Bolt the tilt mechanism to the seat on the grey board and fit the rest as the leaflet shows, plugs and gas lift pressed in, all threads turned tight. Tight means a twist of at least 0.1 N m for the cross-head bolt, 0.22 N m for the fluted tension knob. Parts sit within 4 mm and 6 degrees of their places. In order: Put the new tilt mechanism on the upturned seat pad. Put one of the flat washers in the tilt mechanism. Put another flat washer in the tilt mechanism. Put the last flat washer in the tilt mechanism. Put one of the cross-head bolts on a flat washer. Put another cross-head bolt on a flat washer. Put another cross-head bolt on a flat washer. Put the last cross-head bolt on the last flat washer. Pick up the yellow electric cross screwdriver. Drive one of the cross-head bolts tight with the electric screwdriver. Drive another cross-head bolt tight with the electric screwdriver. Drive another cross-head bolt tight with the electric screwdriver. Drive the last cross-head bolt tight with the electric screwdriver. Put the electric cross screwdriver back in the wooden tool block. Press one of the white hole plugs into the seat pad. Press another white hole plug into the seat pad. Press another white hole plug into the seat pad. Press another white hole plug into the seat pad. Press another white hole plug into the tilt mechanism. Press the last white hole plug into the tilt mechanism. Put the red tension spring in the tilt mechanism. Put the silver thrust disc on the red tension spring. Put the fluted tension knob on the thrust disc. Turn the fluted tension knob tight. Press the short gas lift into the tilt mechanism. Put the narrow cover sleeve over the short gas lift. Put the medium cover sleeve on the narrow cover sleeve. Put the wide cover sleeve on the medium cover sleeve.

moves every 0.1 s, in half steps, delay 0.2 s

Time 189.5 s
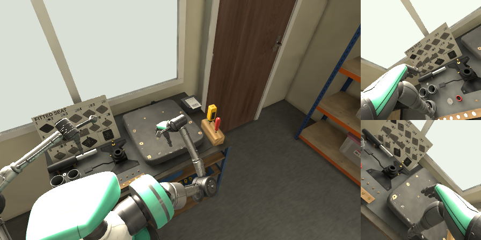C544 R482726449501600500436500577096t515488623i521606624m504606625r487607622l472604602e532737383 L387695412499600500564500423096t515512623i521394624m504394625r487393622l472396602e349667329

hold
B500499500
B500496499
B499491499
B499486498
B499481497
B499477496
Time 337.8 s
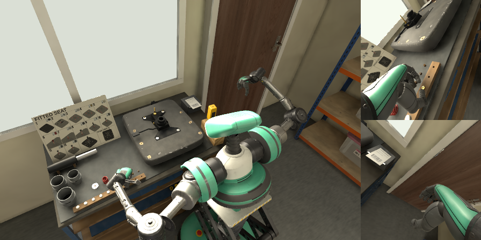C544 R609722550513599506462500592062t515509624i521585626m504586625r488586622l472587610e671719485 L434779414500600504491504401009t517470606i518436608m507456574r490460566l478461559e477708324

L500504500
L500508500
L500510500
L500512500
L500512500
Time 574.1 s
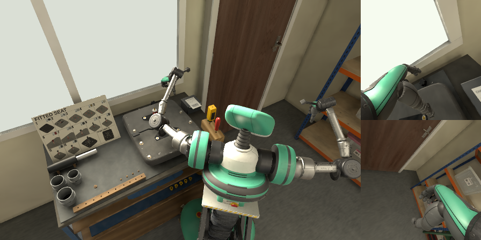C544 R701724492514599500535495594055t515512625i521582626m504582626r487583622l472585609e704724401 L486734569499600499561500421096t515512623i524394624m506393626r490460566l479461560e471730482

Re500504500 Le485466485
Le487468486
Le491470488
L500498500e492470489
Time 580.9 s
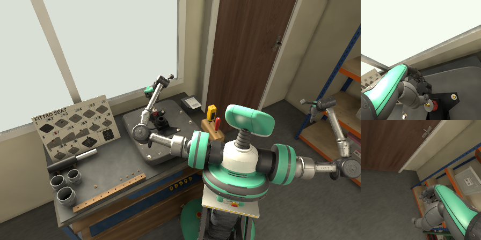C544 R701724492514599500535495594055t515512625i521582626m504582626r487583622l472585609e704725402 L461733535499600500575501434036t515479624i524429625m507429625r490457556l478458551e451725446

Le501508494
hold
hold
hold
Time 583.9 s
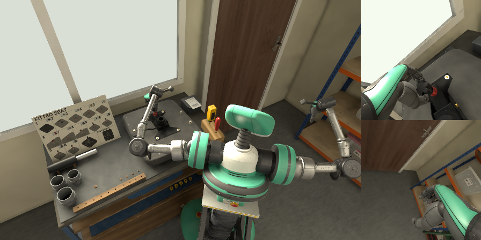C544 R701724492514599500535495594055t515512625i521582626m504582626r487583622l472585609e704724401 L462740529499600499538500408036t515479624i523429625m507429625r490457556l478458551e450732435

L500498500500522500500t500497500i500502500m500502500
Lt500501500i500499500m500499500
Lt500501500
L501498498t500502500i500498500m500498500
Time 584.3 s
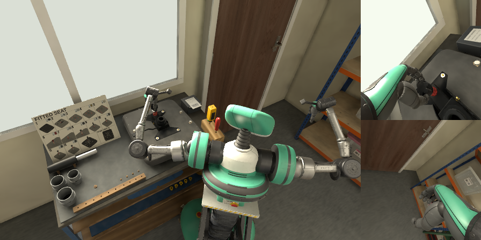C544 R701724492515599500535495594055t515512625i521582626m504582626r487583622l472585609e704724401 L462739529499600500522500402040t515481624i524426626m507427625r490457556l478458551e450732434

Lt500502500i500498500m500498500
Lt500503500i500497500m500496500
L504494502m500497500
L504492505t500501500i500498500r500502504l501502502
L502494508502500501500m500499500r500501503l500501503
L496496511r500502507l501502506
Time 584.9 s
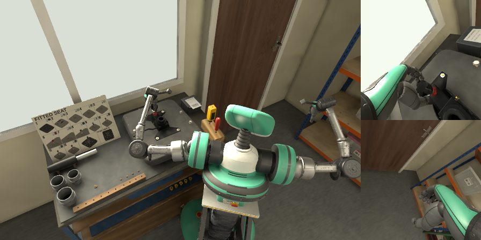C544 R701724492515599500535495594055t515512625i521582626m504582626r487583622l472585609e704724401 L462739530499600500522500402045t515484624i524424626m507424625r490457556l478458551e450732434

L485498510e501502510
L472500510r500501505l500500503
L469502515r500500502l500500502
L472500521t498493500
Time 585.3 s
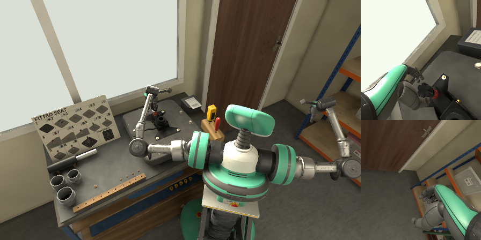C544 R701724492514599500535495594055t515512625i521582626m504582626r487583622l472585609e704725402 L461738532499600500522501402050t517488625i524423626m507423625r490460563l479461557e450732436

L481500531t498490499r500500501
L494502536t500488499
L509502534t503488499
L519500531t506490500
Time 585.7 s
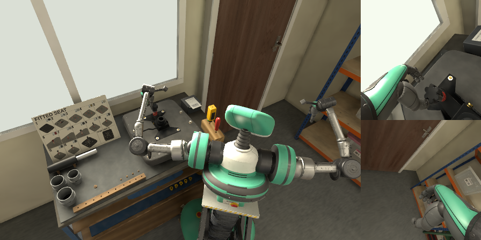C544 R701723492515599500535495594055t515512625i521582626m504582626r487583622l472585609e704724402 L455738536499600500522500402051t511489624i524423626m507423625r490460565l479460558e450730439

L530500524t508493500
L534500512t508497501
L535500499t507501501
L532500488t505504501
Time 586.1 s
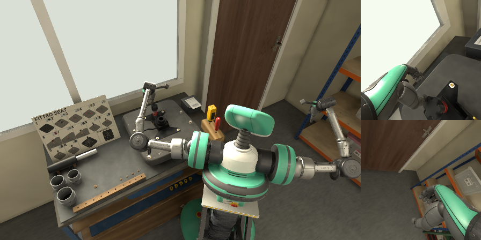C544 R701724492515599500535495594055t515512625i521582626m504582626r487583622l472585609e704725402 L459738542499600500522500402038t513476623i524423626m507423625r490460565l479460558e450727443

L524500477t503507501
L516500470t501508501
L505500466t498509500
L493500467t497509500
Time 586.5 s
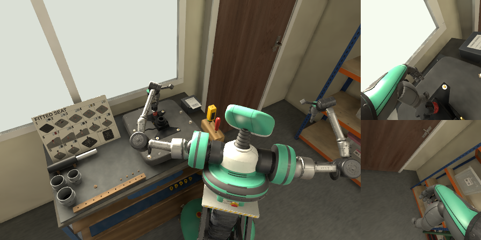C544 R701724492514599500535495594055t515512625i521582626m504582626r487583622l472585609e704725402 L466738539499600501522501402038t520476624i524423626m507423625r490460565l479460558e450728441

L481500472t495508500e501518478
L476500478t495507500e500518484
L482500488t494504500
Lt493502500
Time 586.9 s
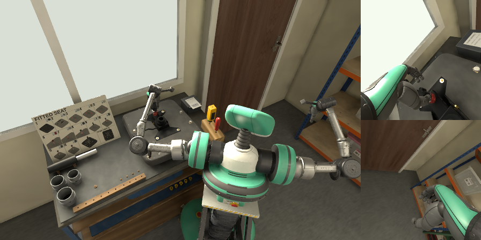C544 R701723492514599500535495594055t515512625i521582626m504582626r487583622l472585609e704724401 L464738533499600501522501402047t520485624i524423626m507423625r490460565l479460558e450732436

Lt494500500
Lt495498500
Lt496497500
Lt497496500
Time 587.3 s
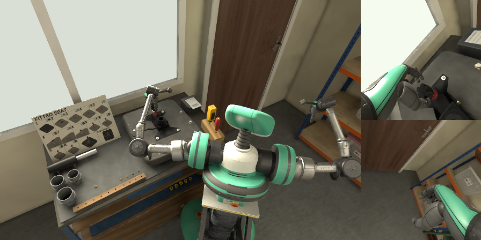C544 R701724492514599500535495594055t515512625i521582626m504582626r487583622l472585609e704724402 L462738532499600500522501402051t515489624i524423626m507423625r490460565l479460558e450732436

Lt498495500
Lt498495499
Lt499494499
L488500500t499494499
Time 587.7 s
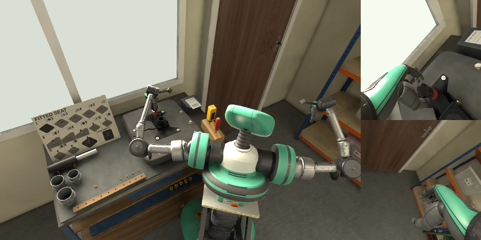C544 R701724492514599500535495594055t515512625i521582626m504582626r487583622l472585609e704724402 L462738532499600500522501402049t514487625i524423626m507423625r490460565l479460558e450732436

L475500504t499493499
L469498510
L471498520t500491499
L479500530t501490499
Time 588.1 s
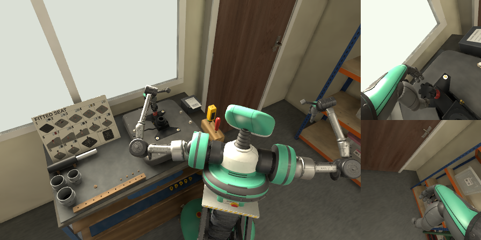C544 R701723492514599500535495594055t515512625i521582626m504582626r487583622l472585609e704724402 L458738532499600500522500402050t513488624i524423626m507423625r490460565l479460558e450732436

L491500534t502490500
L506500535t504491500
L516500534t505493500
L527500526t506496500
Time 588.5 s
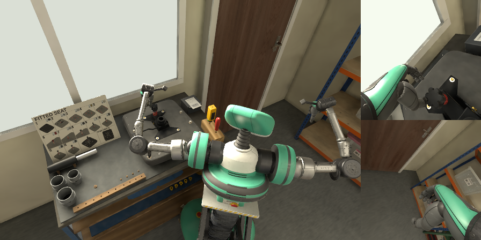C544 R701723492515599500535495594055t515512625i521582626m504582626r487583622l472585609e704724402 L455739538499600500522500402043t510481624i524423626m507423625r490460565l479460558e450729440

L533498516t506499500
L535498503t506502501
L534500491t505504501
L527500480t504506501
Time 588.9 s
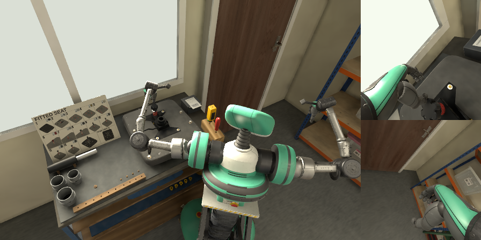C544 R701724492515599500535495594055t515512625i521582626m504582626r487583622l472585609e704724401 L462738542499600500522501402038t515476623i524423626m507423625r490460565l479460558e450727443

L520500472t502507501
L508500468t500508501
L496500466t499508501
L485500469t497507500
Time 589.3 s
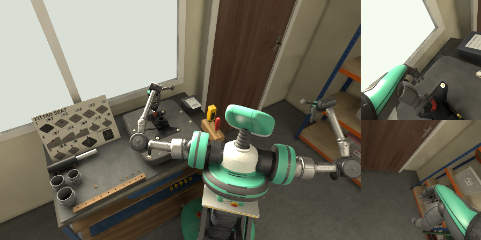C544 R701724492514599500535495594055t515512625i521582626m504582626r487583622l472585609e704724401 L466739537499600501522501402042t520480624i524423626m507423625r490460565l479460558e450729440

L475500475t496506500e501516482
L469500485t495505500e501518487
L465500497t494502500
L466500509t493499499
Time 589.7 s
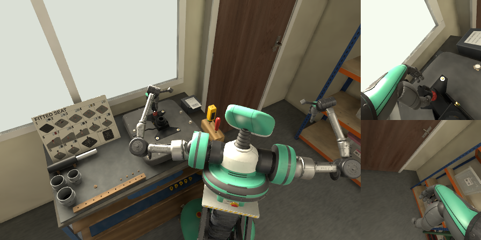C544 R701724492514599500535495594055t515512625i521582626m504582626r487583622l472585609e704724401 L462739532499600501522501402050t519488625i524423626m507423625r490460565l479460558e450732436

L472500519t494496499
L480500528t496494499
L491500534t498492500
L504500534t501491500
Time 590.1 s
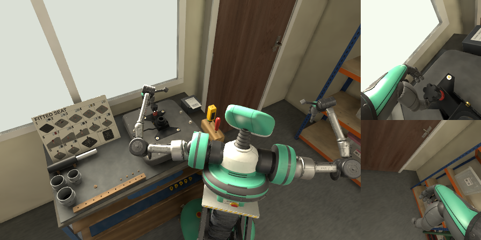C544 R701723492515599500535495594055t515512625i521582626m504582626r487583622l472585609e704724401 L456739535499600500522500402053t512491624i524423626m507423625r490460565l479460558e450731437

L517500532t503491500
L528500524t506492500
L535500515t508495500
L538500502t509498501
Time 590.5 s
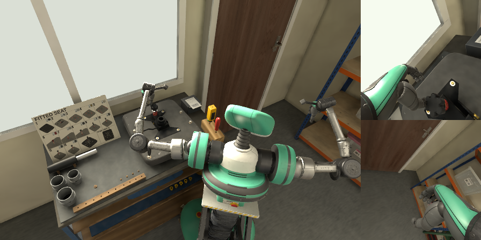C544 R701723492515599500535495594055t515512625i521582626m504582626r487583622l472585609e704724401 L458739542499600500522500402041t509479623i524423626m507423625r490460565l479460558e450728442

L534500491t508503501
L529500480t507505501
L520500472t504507501
L508500468t502508501
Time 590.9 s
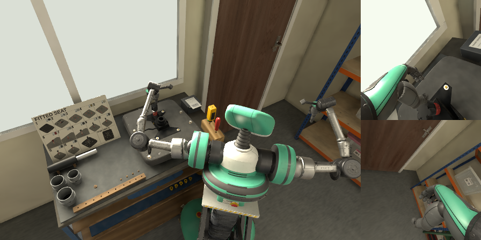C544 R701724492515599500535495594055t515512625i521582626m504582626r487583622l472585609e704724401 L465739540499600500522501402039t517477624i524423626m507423625r490460565l479460558e450728442

L498500467t499508501
L487500470t497507500
L475498475t496506500
L469498485t495504500e501514489
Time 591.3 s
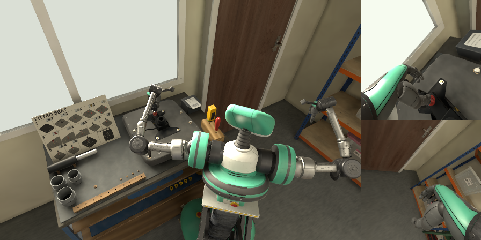C544 R701724492514599500535495594055t515512625i521582626m504582626r487583622l472585609e704724401 L465739534499600501522501402045t521483625i524423626m507423625r490460565l479460558e450730437

L466500495t494502500
L466500509t493499500
L469500519t493496499
L480500528t495493499
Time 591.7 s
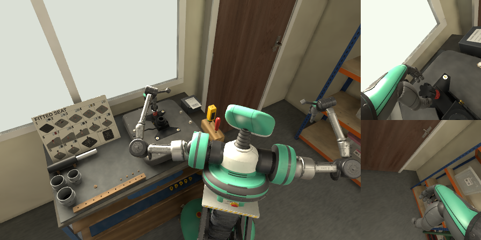C544 R701723492514599500535495594055t515512625i521582626m504582626r487583622l472585609e704724401 L457739533499600500522501402053t516491625i524423626m507423625r490460565l479460558e450732436

L491502534t498491499
L504500534t500491500
L517500532t503491500
L528500524t506492500
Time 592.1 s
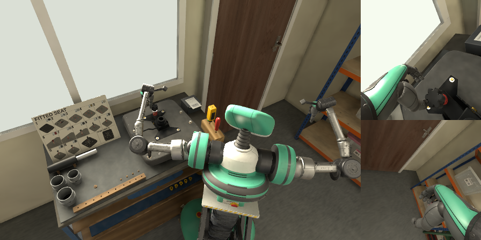C544 R701723492515599500535495594055t515512625i521582626m504582626r487583622l472585609e704724401 L455739538499600500522500402049t508487624i524423626m507423625r490460565l479460558e450729440

L533500516t508495500
L535500503t509499501
L536500492t508503501
L529500480t506505501
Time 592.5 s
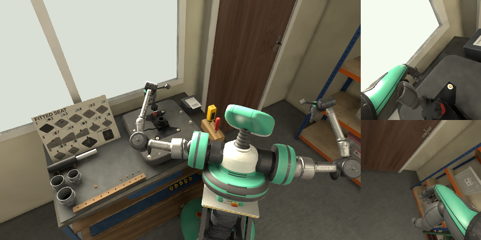C544 R701724492515599500535495594055t515512625i521582626m504582626r487583622l472585609e704724401 L461739542499600500522500402039t513476623i524423626m507423625r490460565l479460558e450727443

L521498470t504506501
L509500466t502507501
L498500467t500508501
L485500469t498508501
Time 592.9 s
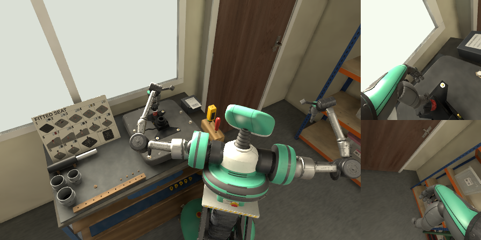C544 R701724492514599500535495594055t515512625i521582626m504582626r487583622l472585609e704724401 L466739537499600501522501402041t520479624i524423626m507423625r490460565l479460558e450729440

L477500476t496502500i500501500m500501500r500500501l500501501e501518482
L479500477t495499500i500505500m500505500
L488500475t494499500
L494502481i500506500m500505500
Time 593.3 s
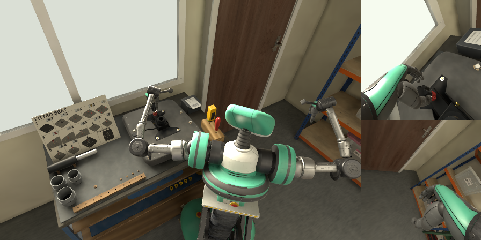C544 R701724492514599500535495594055t515512625i521582626m504582626r487583622l472585609e704724401 L463739531499600501522501402045t521484625i524424626m507424625r490460566l478461559e450733435

Li500505500m500505500
L499502497t500488498i499507499m500504499r500500499
L500504500t502473493i498514496m499510496r500500497l501499498
Lt503461487i497521494m499516493l501499497
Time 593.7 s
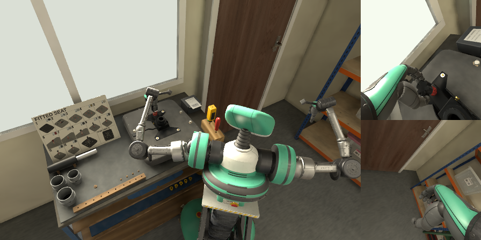C544 R701724492514599500535495594055t515512625i521582626m504582626r487583622l472585609e704724401 L462739529499600501522501402039t515482625i524427626m507430625r490460566l478461559e450734433

Lt504462486m499516493r500500497
L498502499t504461486i497523493m499518493r500500497l501500498
Lr500500497l501500498
Lt503463486r500500497l500500498
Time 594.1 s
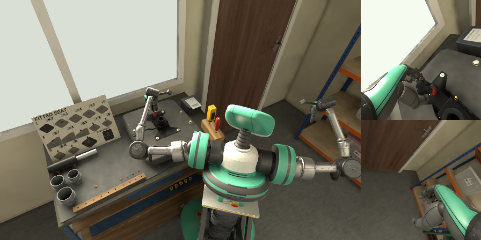C544 R701724492514599500535495594055t515512625i521582626m504582626r487583622l472585609e704724401 L462740529499600501522501402035t515479624i524428625m506431624r490460562l479460556e450734433

L497502501500512500500t503464487i497522494m500516494r500500497l500500498
L498502499500526500500t503466489i497521495m500515495l500500498
L498502499500536500500t502468490i498520495m501514495r500499497l500499498
L497502501500540500500t501470490i498519495m501513495l500499498
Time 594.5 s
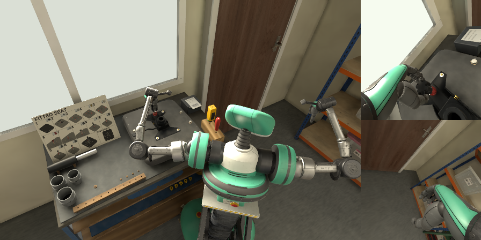C544 R701724492514599500535495594055t515512625i521582626m504582626r487583622l472585609e704724401 L462740529499600501513501401034t516479624i524427626m505431625r490460559l479460554e450734433

L498502499500540500500t501472491i498518495
L500502500499540502500t500474493i497517496m500511496r499499499l500499499
L500502500499540502500t500475493e501502514
L500502500498540499500t500474493r500499499l500499499
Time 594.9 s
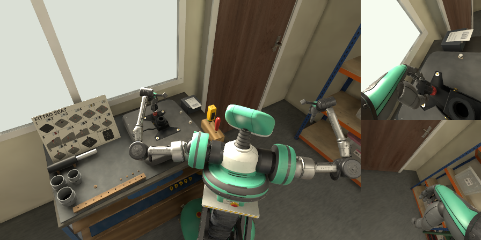C544 R701724492514599500535495594055t515512625i521582626m504582626r487583622l472585609e704724401 L462740529499600501484501401035t516479624i524428626m506432625r490459557l478459552e450734433

L500502500498540499500i498517496r500498499
L500502500500540500500t500472492i498518495
L501502498500534500500t500470491m500512496
L501502498500524500500
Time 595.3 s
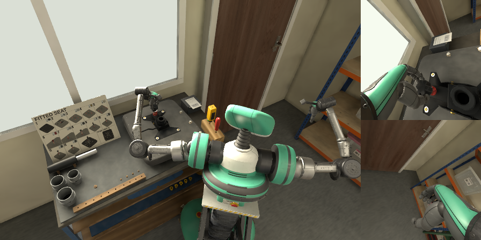C544 R701724492515599500535495594055t515512625i521582626m504582626r487583622l472585609e704724401 L462740529499600501454500411035t516480624i524428626m506432625r490457556l478458551e450733436

L501502498499516502500t499469490i498519495m500513495
L501502498499514502500
L501502498498514499500
L501502498498514499500
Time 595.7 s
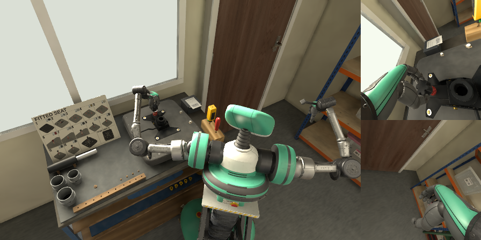C544 R701724492514599500535495594055t515512625i521582626m504582626r487583622l472585609e704724401 L462740529498600501445500417035t516479624i525428626m506432625r490457556l478458551e450732437

L501502498499516502500
L501502498500516500500
L500498500500494500500
Lt497470491
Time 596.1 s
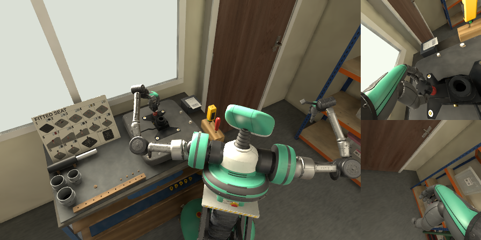C544 R701724492515599500535495594055t515512625i521582626m504582626r487583622l472585609e704724401 L462740529499600501437500422034t517479624i525429625m505432625r490457556l478458551e450731439

L500500500500496500500
hold
hold
L500500500500518500500t498472492i496516496m500512496
L500500500500534500500t498473492i496515496m500511496
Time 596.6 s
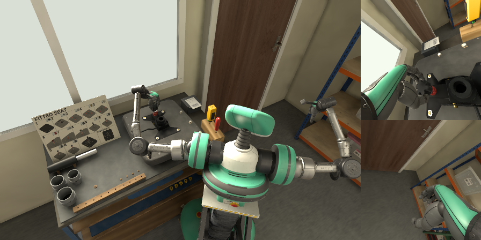C544 R701724492514599500535495594055t515512625i521582626m504582626r487583622l472585609e704724401 L462740529499600501441500419034t516479624i526429625m506432625r490457556l478458551e450731438

L500500500500540500500t497474493m501510497
L500500500500538500500t496475493
L500500500499530502500t495473492m501511496
L501500498499520502500
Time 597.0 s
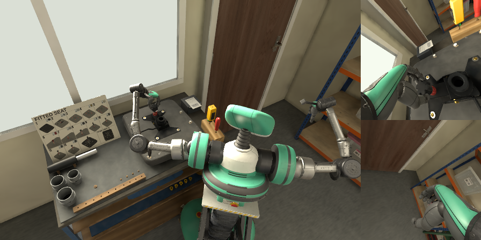C544 R701724492515599500535495594055t515512625i521582626m504582626r487583622l472585609e704724401 L462740529499600501425500434034t518479624i524429626m505432625r490457556l478458551e450729442

L500498500500500500500
Lt493472492i498516496
hold
hold
